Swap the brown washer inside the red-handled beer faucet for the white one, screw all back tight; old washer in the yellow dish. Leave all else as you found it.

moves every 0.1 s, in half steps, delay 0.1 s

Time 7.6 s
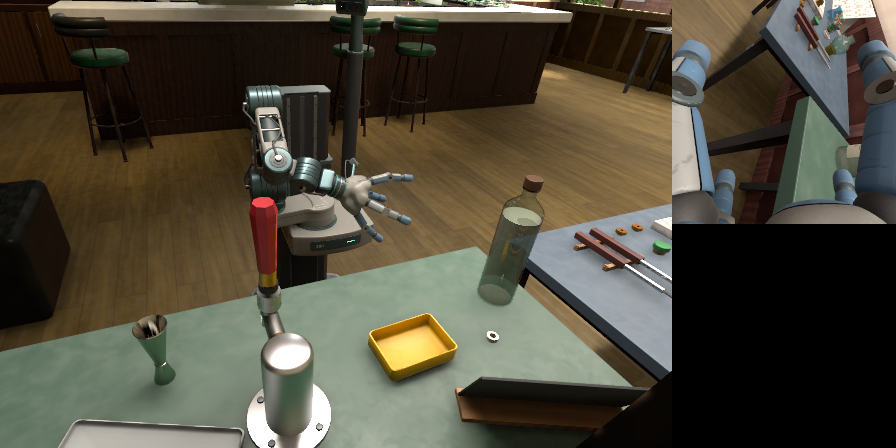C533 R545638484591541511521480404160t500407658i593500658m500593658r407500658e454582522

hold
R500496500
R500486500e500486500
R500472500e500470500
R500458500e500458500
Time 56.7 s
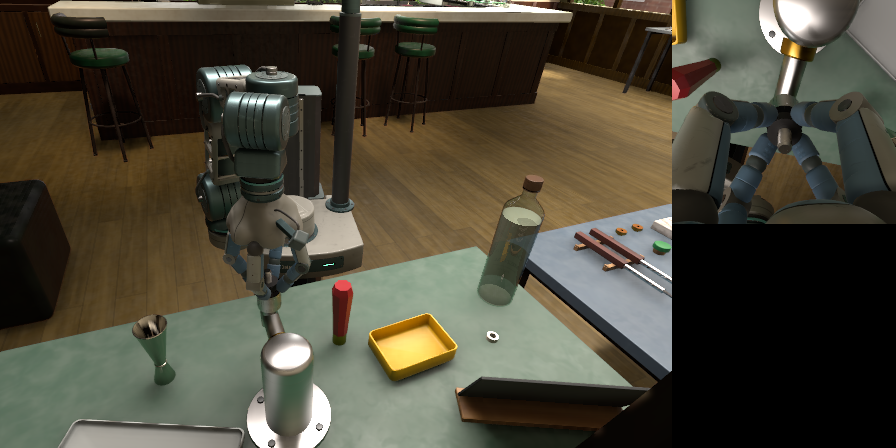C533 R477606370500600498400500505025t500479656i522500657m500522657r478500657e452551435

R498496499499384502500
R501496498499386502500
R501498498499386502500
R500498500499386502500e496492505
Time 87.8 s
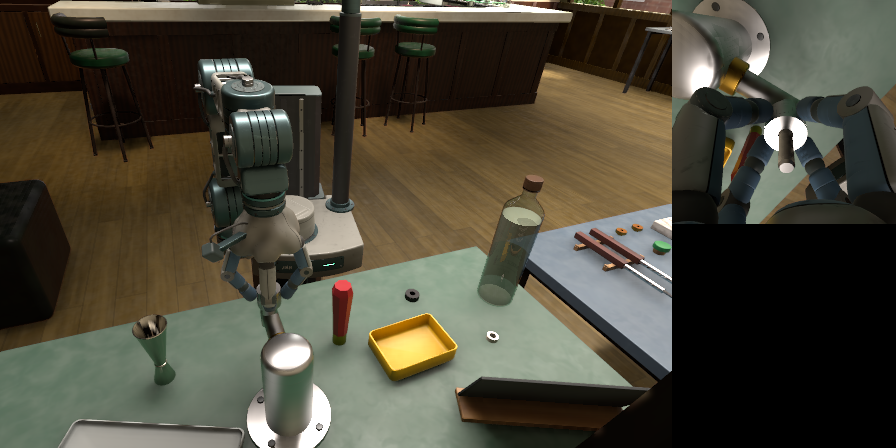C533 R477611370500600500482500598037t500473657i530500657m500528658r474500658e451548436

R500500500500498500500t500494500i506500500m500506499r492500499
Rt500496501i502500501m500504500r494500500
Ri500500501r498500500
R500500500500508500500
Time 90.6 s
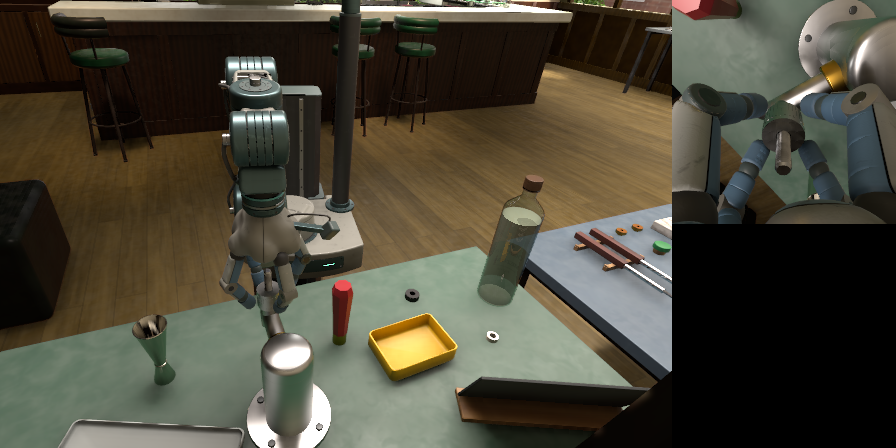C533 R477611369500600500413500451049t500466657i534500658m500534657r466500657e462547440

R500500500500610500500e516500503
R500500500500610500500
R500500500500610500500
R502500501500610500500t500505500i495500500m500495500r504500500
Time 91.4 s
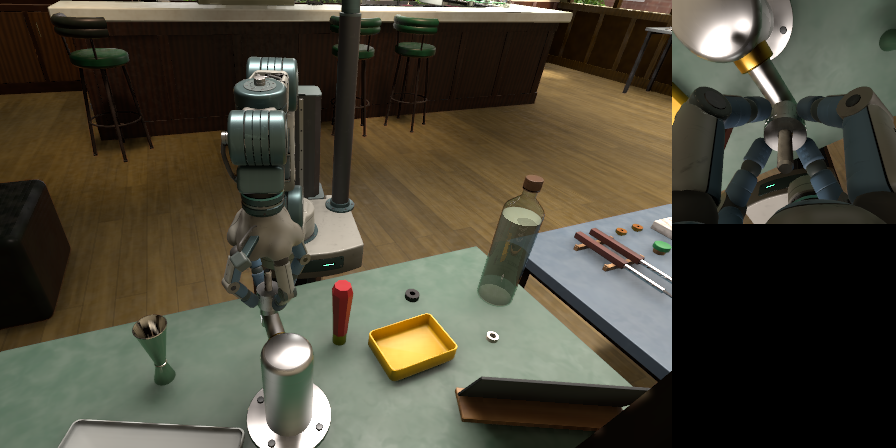C533 R477611369500600500447500585040t500471657i529500658m500530657r470500657e472548441

R500500500499454502500t500505500i499500500r504500500e483500499
R500500500500414500500t500501500m500501500r504500500
R500500500500394500500t500499499r504500500
R500500500500390500500t500504499i494500498m500494498r504500499
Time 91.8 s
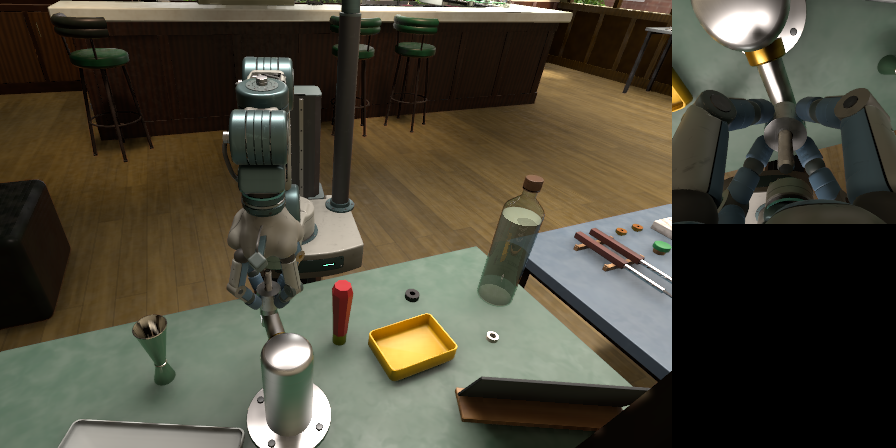C533 R477611369500600500420500560036t500474658i528500658m500529658r473500658e470548441

R498500499500390500500t500510496i486500494m500485494r511500495
R498500499500390500500t500515494i478500490m500478490r519500490
R498500499500390500500t500515493i477500489m500477489r521500489e472500494
R498498499500390500500i478500490m500478490
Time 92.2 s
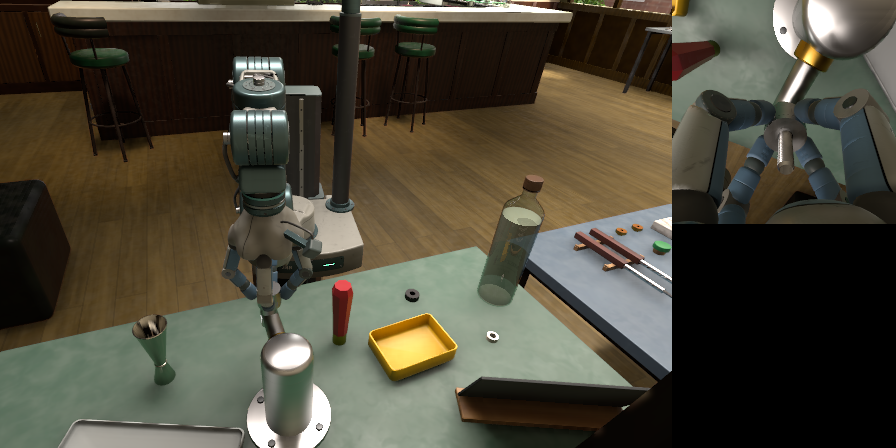C533 R477611370500600500401500484032t500476657i526500657m500527657r475500657e466548441

R499498497500392500500r520500490
R499498497500392500500
R499498497500390500500
R501498498500390500500
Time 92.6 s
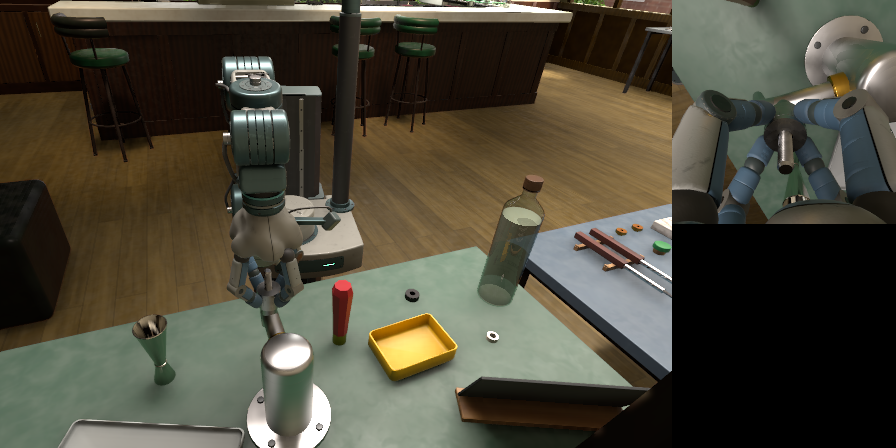C533 R477611370500600500442500419032t500476657i526500657m500527657r475500657e461548440

R502498496500390500500
R502498496500390500500
R502498496500390500500
R502498496500390500500
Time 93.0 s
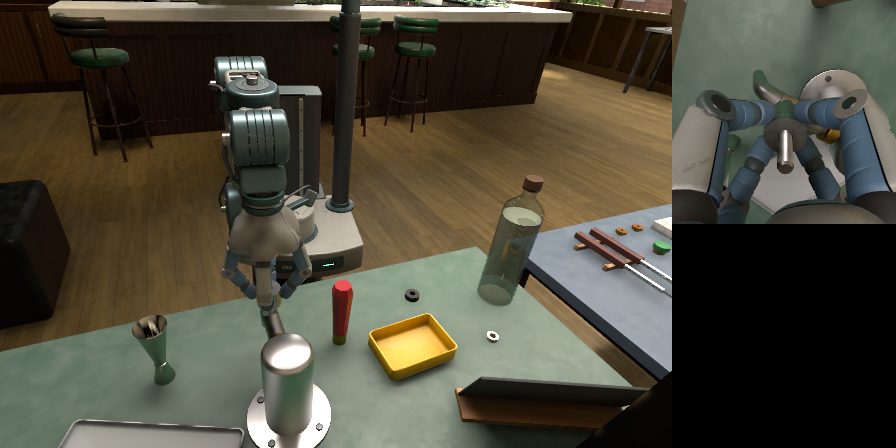C533 R477611370500600500517500401032t500476657i526500657m500527657r475500657e458547439

R502498496500390500500
R503498497500390500500
R503498497500390500500
R503498497500390500500
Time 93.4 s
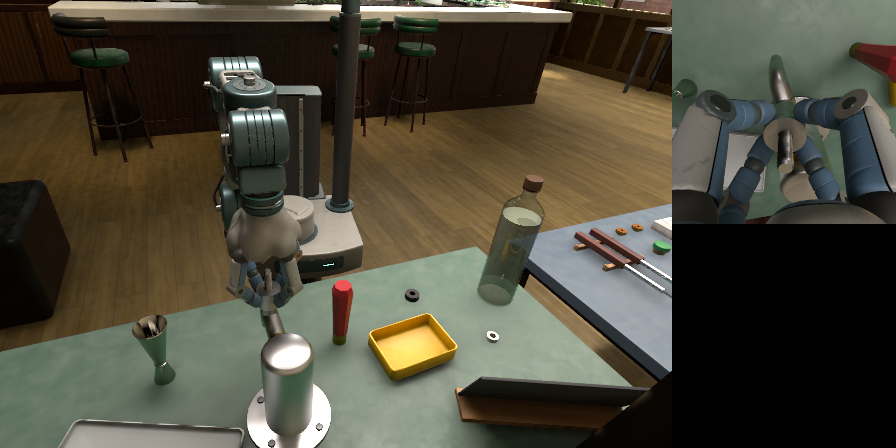C533 R477611370500600500582500443032t500476657i526500657m500527657r475500657e456548438

R504498500500390500500
R504498500500390500500
R504498500500390500500
R504498500500390500500
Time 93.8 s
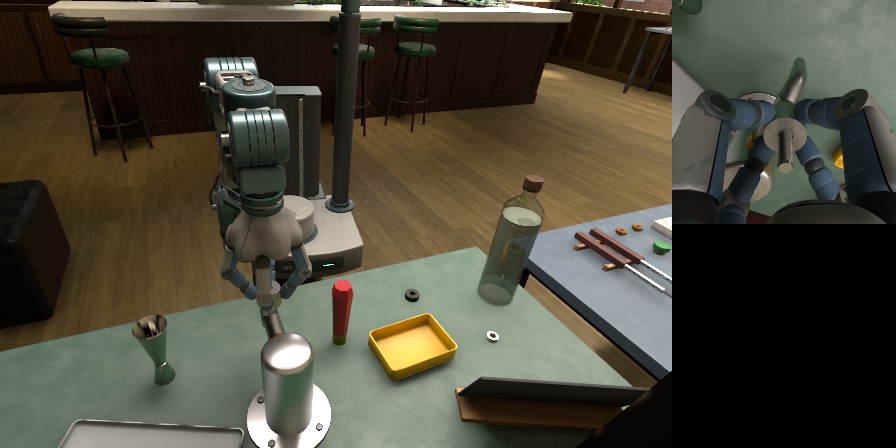C533 R477611369500600500598500518032t500476657i526500657m500527657r475500657e454548438

R504498502500390500500
R504498502500390500500m499479490
R502498501501390498500m499478490
R502496501501392498500m499478490
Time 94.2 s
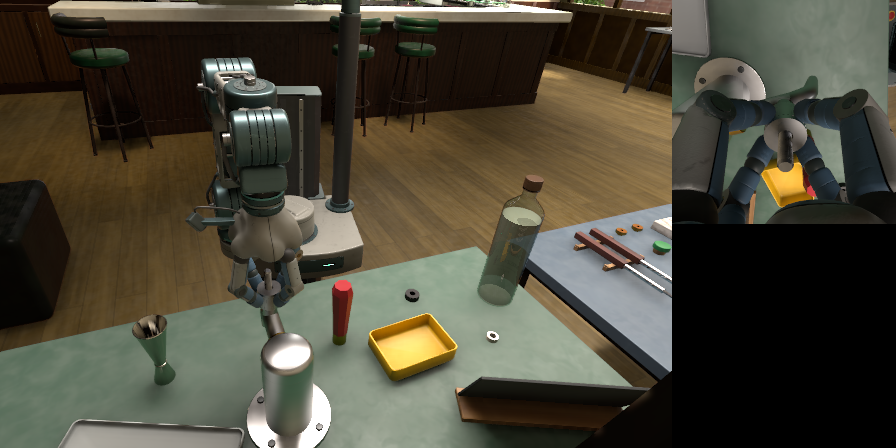C533 R477611369499600500556500583032t500476657i526500657m500527657r475500657e453548437

R502496501500392500500m498478490
R502496501498398499500m498478490
R502496501500434500500m498478490
R499496502500474500500m498478490
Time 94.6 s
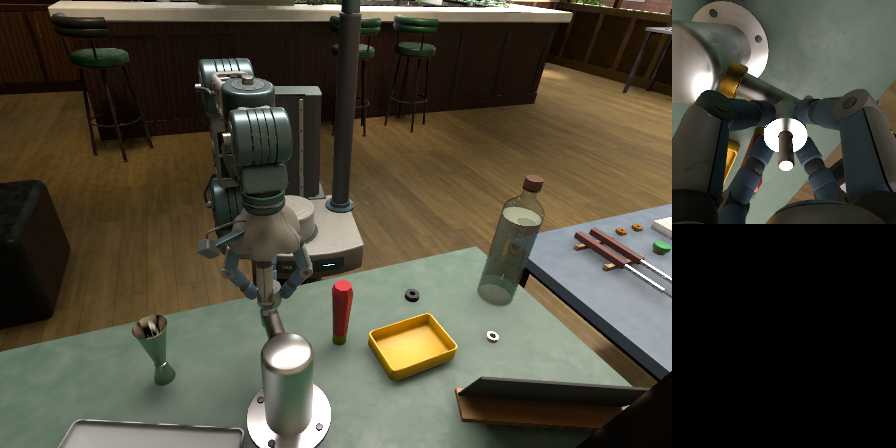C533 R477611369500600500486500599032t500476657i526500657m500527657r475500657e452548437

Rm498478490
R500500500m498478490
Rm498478490
R500488500m498478490
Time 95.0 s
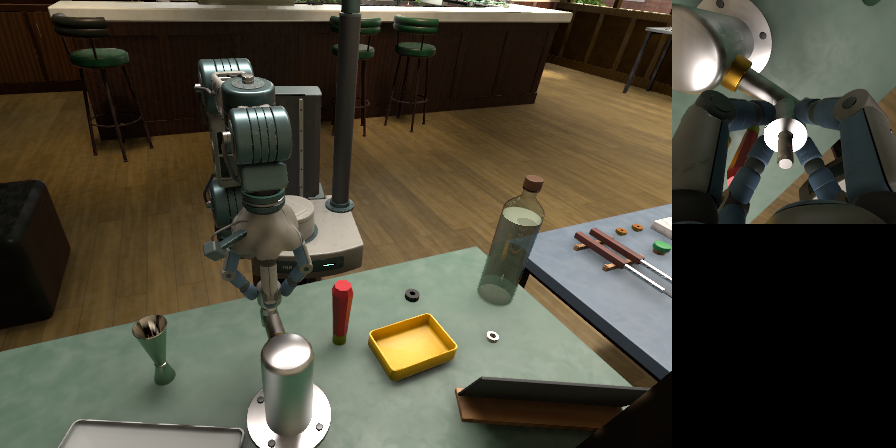C533 R477610369500600500481500598032t500476657i526500657m500527657r475500657e452548437

R500470500m498478490e495502498
R500454500m498478490e494502495
R499448502m498478490e499502493
R500448500m498478490e501502492
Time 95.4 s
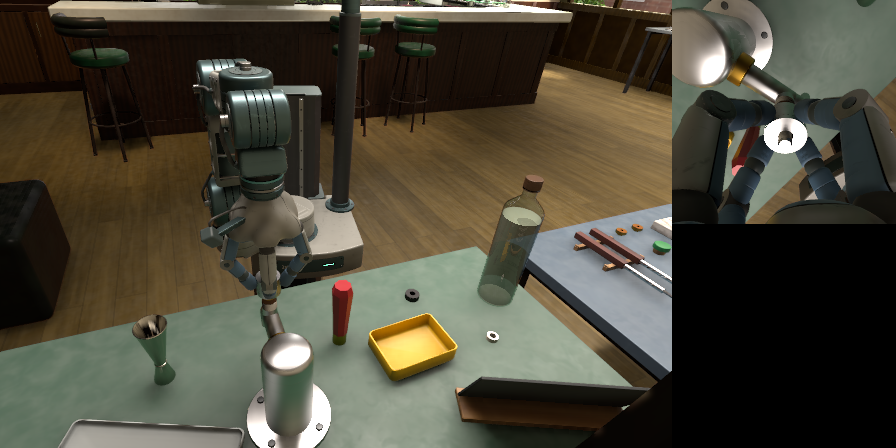C533 R477604370500600500481500598032t500476657i526500657m500527657r475500657e451548436

R500448500500500500500m498478490e505504489
R500448500m498478490
R502448501m498478490r519499491
R494450504500508500500m498478490
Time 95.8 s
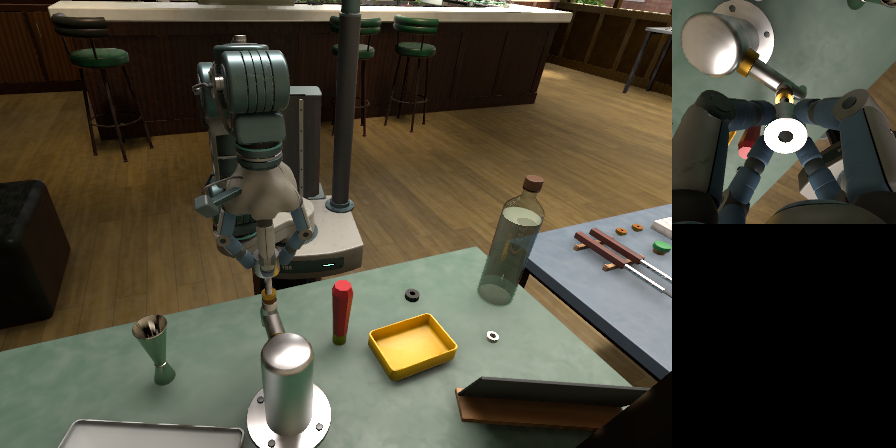C533 R477593370500600500481500598032t500476657i526500657m500527657r475500657e452549434

R479454513500522500500m498478490
R461472524500534500500m497478490
R445500535502538501500m497478490
R431530542502538501500m497478490
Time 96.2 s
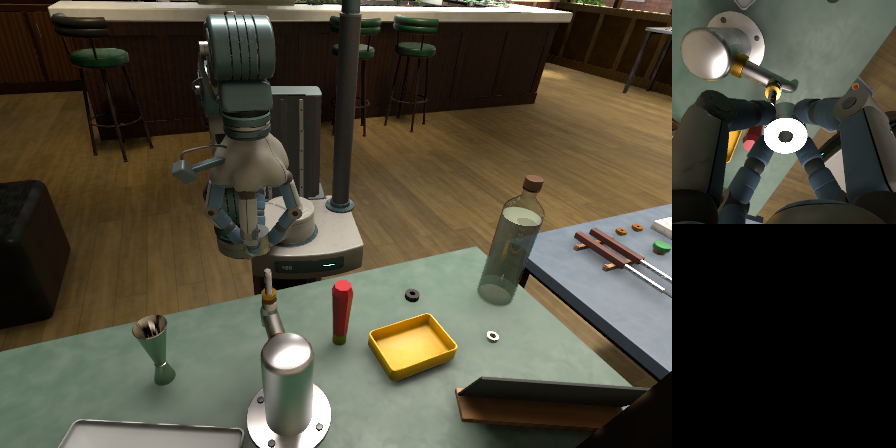C533 R470586374500600500502500600032t500476657i526500657m500527657r475500657e450548438

R428552544500538500500m497478490
R430566543500532500500m497478490
R436574539500524500500m497478490
R443582534500518500500m497478490
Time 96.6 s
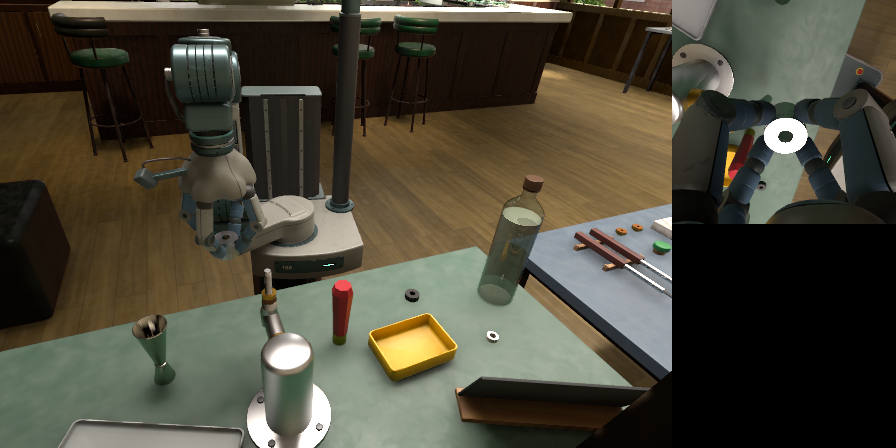C533 R457597382500600500523500597032t500476657i526500657m500527657r475500657e443548449

R449588532500514500500m497478490
R455592528500518500500m497478490
R461594524500528500500i479499490m497478490r519499491
R467596520500536500500i479499490m497478490r519499491
